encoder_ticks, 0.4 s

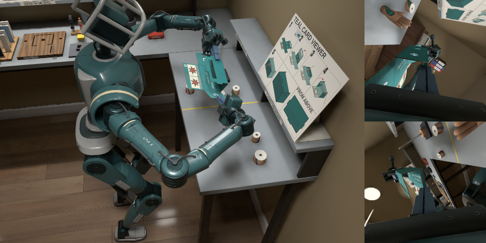R joints 81 60 -80 93 -21 69 28, 450 -148 245, -16 96 -24, -28 -28 -92, 1. L joints 79 46 -64 98 -42 52 -123, 474 33 308, -1 -97 -26, 33 -24 91, 1. Torso joints 379. Base. Camera 135 -1083 1124, 12 68 -72, 99 -16 1
2973,2735,1141,3105,1815,2834,2365,1,2945,2570,1316,3166,1567,2641,654,1,379,0,0,2048

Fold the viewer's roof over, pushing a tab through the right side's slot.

3083,2622,1106,3018,1687,2963,2438,0,3078,2518,1244,3136,1474,2715,786,0,379,0,0,2048
